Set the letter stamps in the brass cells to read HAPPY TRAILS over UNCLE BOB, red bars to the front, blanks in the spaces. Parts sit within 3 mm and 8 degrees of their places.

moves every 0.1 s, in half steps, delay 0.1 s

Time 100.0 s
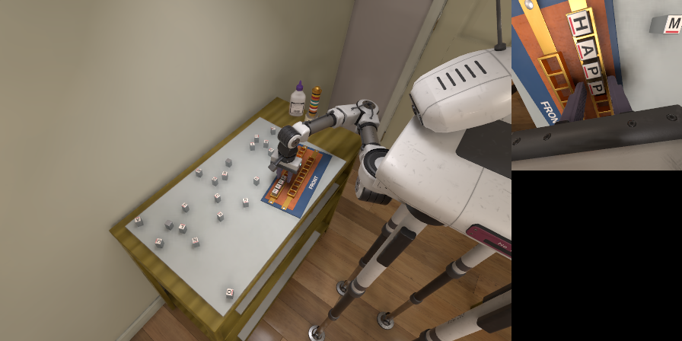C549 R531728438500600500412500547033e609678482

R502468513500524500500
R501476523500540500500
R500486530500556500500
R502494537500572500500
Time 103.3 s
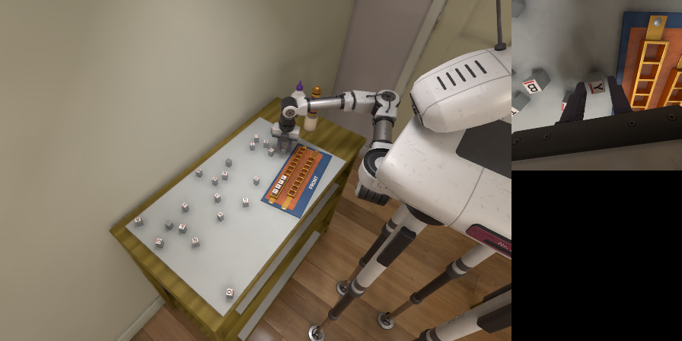C549 R534732481500600500597500476033e623665477

hold
R500500500
hold
hold
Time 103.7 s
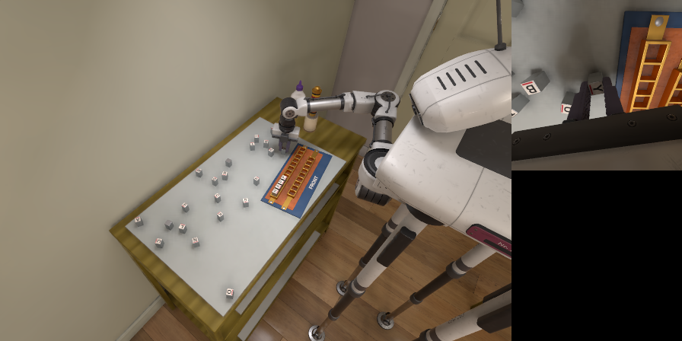C549 R534732481500600500597500476019e623666477

R500498500
R500484500
R500466500e501478496
R500448500e501468493
R500438500500498500500e501470493
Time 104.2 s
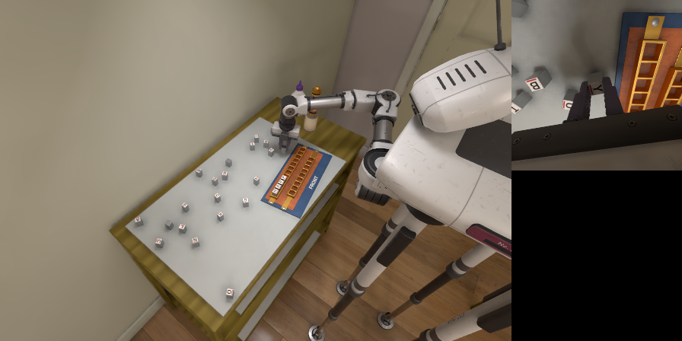C549 R534727481500600500597500476019e623662476

R500450494500490500500e503478494
R499472489500478500500
R501486482500460500500
R500492476500442500500
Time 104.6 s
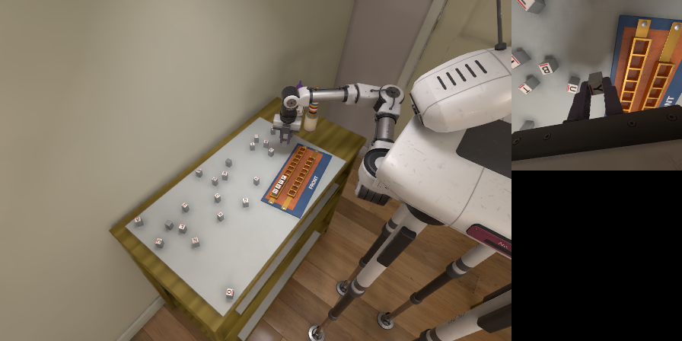C549 R534718480500600500599500484019e624659476

R500496467500428500500e500512503
R500498462500418500500e497512503
R501500460500416500500e496516504
R501500460500414500500e496516504
